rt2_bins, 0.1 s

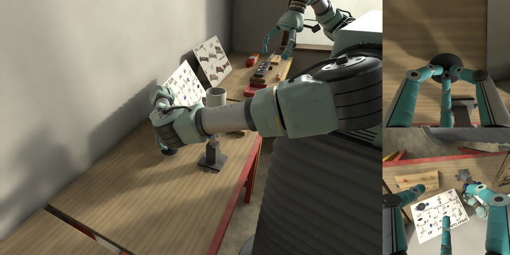R 361 -232 384, 10 37 -92, 25 89 38, 87, tips 0 -52 146, 44 26 147, -44 26 147. L 600 180 51, 0 0 -100, 69 -72 0, 17, tips 0 16 146, 14 -8 146, -15 -9 146. Base. Camera 4 616 644, 59 -57 -57, -72 -69 -6

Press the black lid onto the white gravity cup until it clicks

0 128 128 128 128 128 128 98 128 128 128 128 128 128 128 128 128 127 128 143 128 128 124 251 128 129 129 128 128 128 128 128 128 128 128 128
